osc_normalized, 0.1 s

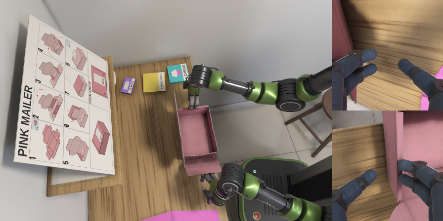R 595 -276 901, 4 27 -96, -23 94 25, 30, tips 0 -24 145, 12 23 146, -12 23 147. L 515 91 894, 31 -31 -90, -10 93 -36, 29, tips 0 24 145, 12 -23 147, -12 -22 146. Base. Camera 603 267 1966, 9 -42 -90, -99 -10 -5

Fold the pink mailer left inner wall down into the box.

[0.000, 0.000, 0.000, 0.000, 0.000, 0.000, 0.58, 0.000, 0.000, 0.000, 0.000, 0.000, 0.000, 0.000, 0.000, 0.000, 0.011, -0.050, 0.025, 0.000, 0.000, 0.000, 0.45, 0.000, 0.026, -0.001, 0.000, -0.026, 0.004, 0.000, -0.037, 0.001, 0.000, 0.000, 0.000]
